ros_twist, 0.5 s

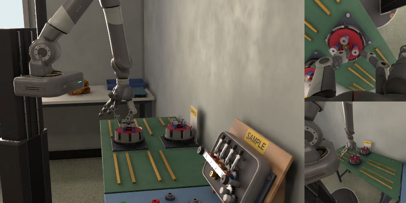R 335 209 124, 0 0 -100, -95 30 0, 28, tips 0 -27 176, 30 124 157, 0 24 178, -30 124 157. Base. Camera 1012 -1365 594, -31 93 -22, 95 32 -1

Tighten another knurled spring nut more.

twist: {linear: {x: -0.001, y: 0.001, z: -0.001}, angular: {x: 0.00, y: 0.00, z: 0.00}}
gripper: {position: 0.018}
thumb: {thumb_x: 0.000, thumb_y: 0.010, thumb_z: 0.001}
index: {index_x: 0.000, index_y: 0.000, index_z: 0.000}
middle: {middle_x: 0.000, middle_y: -0.011, middle_z: 0.000}
ring: {ring_x: 0.000, ring_y: 0.000, ring_z: 0.000}
cmd_vel: {linear: {x: 0.000, y: 0.000}, angular: {z: 0.000}}
